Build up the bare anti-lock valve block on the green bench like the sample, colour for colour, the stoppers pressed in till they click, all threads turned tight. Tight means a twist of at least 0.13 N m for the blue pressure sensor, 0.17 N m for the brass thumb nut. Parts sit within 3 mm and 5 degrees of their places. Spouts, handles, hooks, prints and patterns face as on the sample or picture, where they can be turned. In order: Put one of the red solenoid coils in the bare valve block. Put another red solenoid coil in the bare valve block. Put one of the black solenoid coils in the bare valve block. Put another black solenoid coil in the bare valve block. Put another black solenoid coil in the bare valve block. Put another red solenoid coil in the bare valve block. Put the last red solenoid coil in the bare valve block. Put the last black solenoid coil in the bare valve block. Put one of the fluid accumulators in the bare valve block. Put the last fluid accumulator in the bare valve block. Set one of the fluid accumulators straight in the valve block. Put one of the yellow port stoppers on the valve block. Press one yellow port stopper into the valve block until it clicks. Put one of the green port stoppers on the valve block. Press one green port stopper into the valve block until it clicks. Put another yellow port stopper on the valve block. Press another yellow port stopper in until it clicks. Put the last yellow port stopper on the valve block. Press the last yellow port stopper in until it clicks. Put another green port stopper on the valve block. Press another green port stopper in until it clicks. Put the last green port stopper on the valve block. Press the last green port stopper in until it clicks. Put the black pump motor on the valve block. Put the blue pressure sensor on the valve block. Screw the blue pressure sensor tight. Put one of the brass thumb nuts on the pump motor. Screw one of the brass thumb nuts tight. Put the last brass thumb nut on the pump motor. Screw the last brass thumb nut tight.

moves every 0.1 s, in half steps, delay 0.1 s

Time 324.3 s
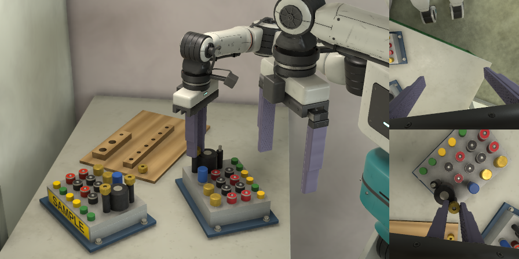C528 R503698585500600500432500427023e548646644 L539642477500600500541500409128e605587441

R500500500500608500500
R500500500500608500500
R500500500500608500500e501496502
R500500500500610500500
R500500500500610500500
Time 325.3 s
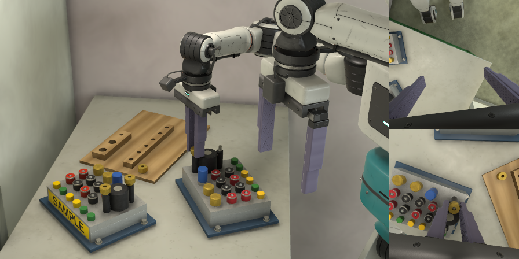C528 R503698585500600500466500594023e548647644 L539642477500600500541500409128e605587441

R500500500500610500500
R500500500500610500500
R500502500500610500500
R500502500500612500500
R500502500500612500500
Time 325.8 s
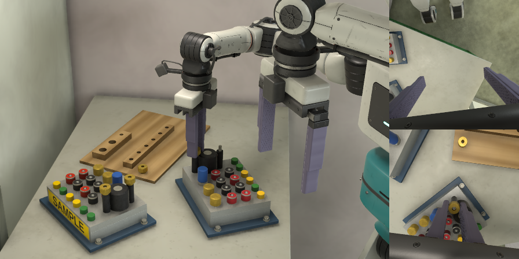C528 R503698585500600500562500578023e548646644 L540642477500600500541500409128e605587441

R498500501500612500500
R500500500500612500500
R500500500500612500500e502496504
R500500500500602500500
R500500500500566500500
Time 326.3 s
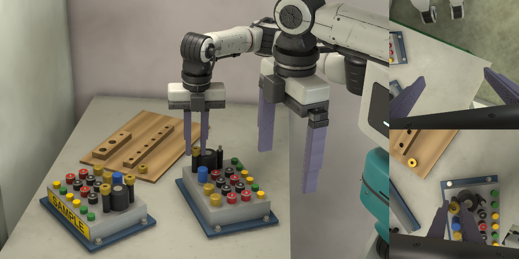C528 R503698585500600500599500489023e548646644 L539642477500600500541500409128e605587441

hold
R500500500500506500500
hold
R500500500500506500500
R500500500500524500500
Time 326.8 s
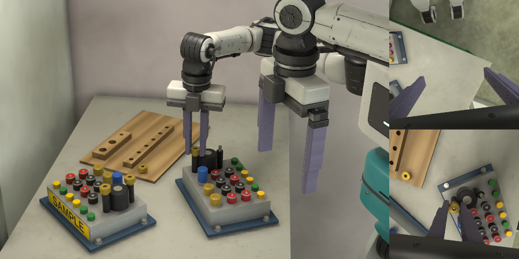C528 R503698585500600500598500478023e548646644 L539642477500600500541500409128e605587441

R500500500500540500500
R500500500500530500500
R500500500500512500500
hold
hold
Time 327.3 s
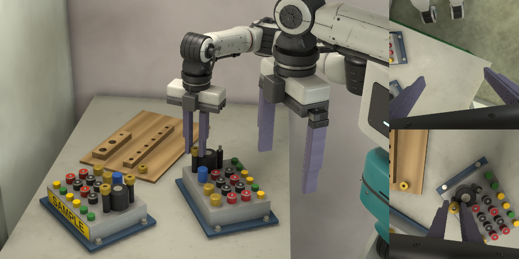C528 R503698585500600500592500460023e548646644 L540642477500600500541500409128e605587441

R500502500500500500510
R500502500500500500507
hold
hold
hold
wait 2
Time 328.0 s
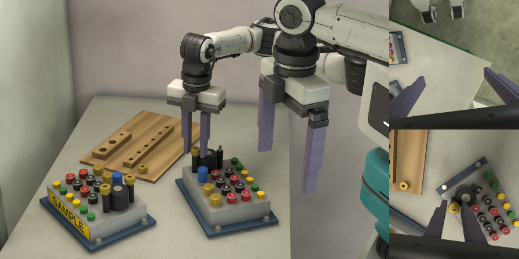C528 R503699585500600500592500460030e548646644 L539642477500600500541500409128e605587441

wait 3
R500500500500454500500
R500500500500408500500
R500500500500392500500
R500500500500390500500
R500500500500390500500e502496504
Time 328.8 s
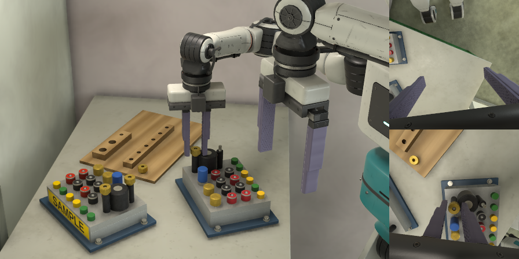C528 R503699585500600500594500534030e548647644 L540642477500600500541500409128e605587441

R500500500500390500500
R500500500500388500500
R500502500500396500500
R500500500500436500500
R500500500500478500500
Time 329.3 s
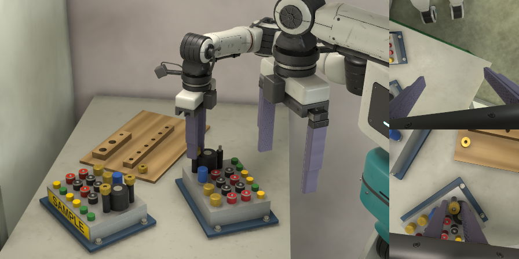C528 R503699585500600500532500595030e548646644 L539642477500600500541500409128e605587441

hold
hold
R500500500500500500470
hold
hold
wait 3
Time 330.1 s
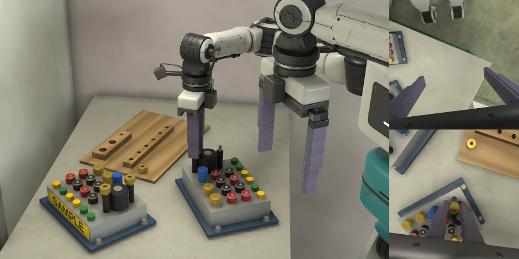C528 R503699585500600500531500595023e548646644 L539642477500600500541500409128e605587441

R500500500500508500500
R500500500500542500500
R498500501500578500500
R498500501500596500500
R500500500500598500500
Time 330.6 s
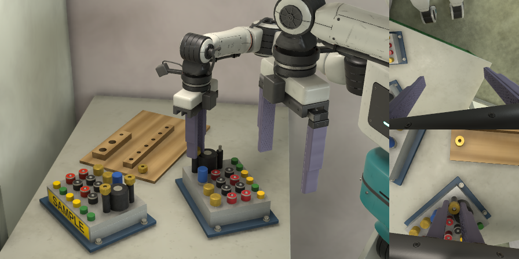C528 R503699585500600500564500577023e548647644 L539642477500600500541500409128e605587441

R500500500500600500500e502496504
R500500500500600500500
R500500500500600500500
R500500500500594500500
R500500500500560500500
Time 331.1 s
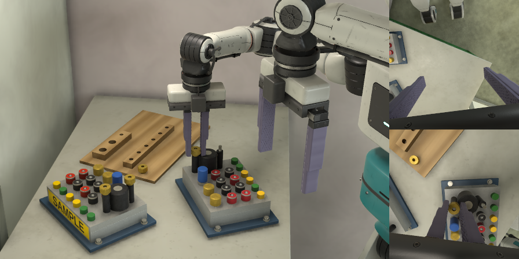C528 R503699585500600500600500496023e548646644 L540642477500600500541500409128e605587441

R500500500500522500500
hold
hold
R500500500500518500500
R500500500500530500500
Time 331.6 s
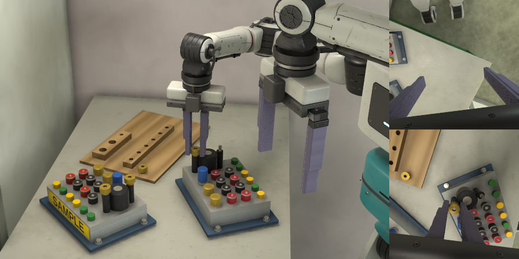C528 R503699585500600500598500478023e548646644 L539642477500600500541500409128e605587441

R500500500500522500500
hold
hold
R500500500500502500510
R500500500500502500508
hold
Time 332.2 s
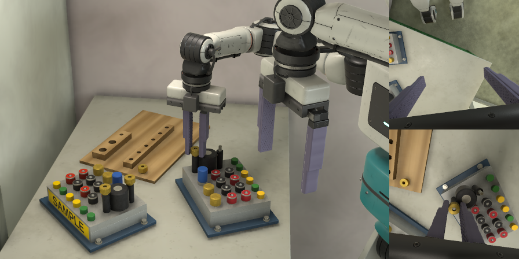C528 R503699585500600500594500466023e548646644 L539642477500600500541500409128e605587441

hold
hold
hold
hold
hold
R500482500
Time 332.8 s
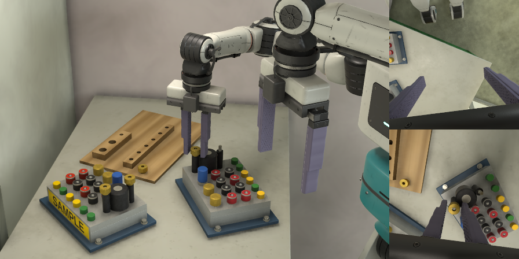C528 R503699585500600500594500466031e548646644 L539642477500600500541500409128e605587441

R500462500
R498450501500498500500
R496450502
R489464506500496500500
R481484510500492500503
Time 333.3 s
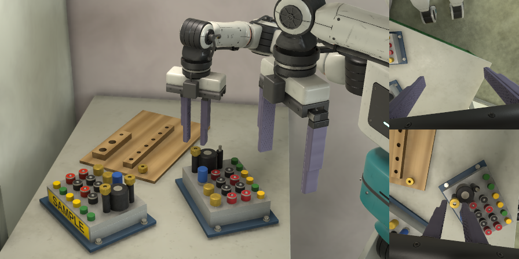C528 R502688586500600500594500467031e546645642 L540642477500600500541500409128e605587441

R457508521500484500500
R434528533500476500500e488500490
R421546540500470500500e486504487
R419556543501468502500e486506487
R421564542501466502500e483516482
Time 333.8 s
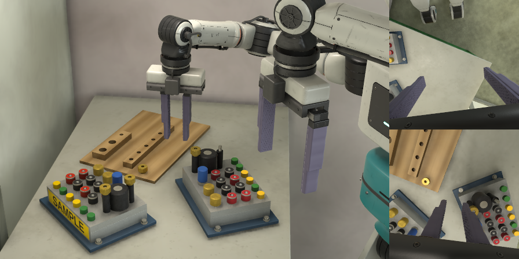C528 R487694593501600499599499487034e543646639 L540642477500600500541500409128e605587441

R422566542501466502500e478518476
R437568534501470502500e481518478
R452566525502476504500e487512484
R471554513502482504500e495514491
R486540508501488502500
